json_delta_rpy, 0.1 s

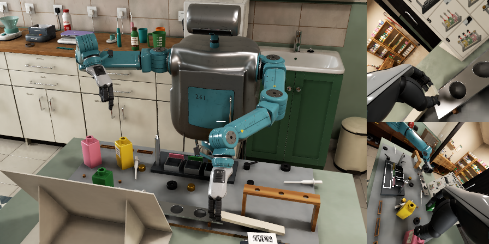R 464 -329 254, -1 0 -100, 72 70 0, 40, tips 15 9 124, 15 84 126, 6 44 74. L 738 128 65, 0 6 -100, -100 -7 0, 24, tips 15 -27 124, 24 -66 125, 6 -66 125. Base. Camera 1622 247 834, -86 -21 -46, -24 97 0

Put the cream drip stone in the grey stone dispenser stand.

{"left": {"position": {"x": -0.7, "y": -11.2, "z": 0.5}, "rotation": {"roll": -0.3, "pitch": 0.1, "yaw": -0.1}, "grip": 0.10, "thumb": {"thumb_x": 0.0, "thumb_y": 1.1, "thumb_z": 0.5}}}
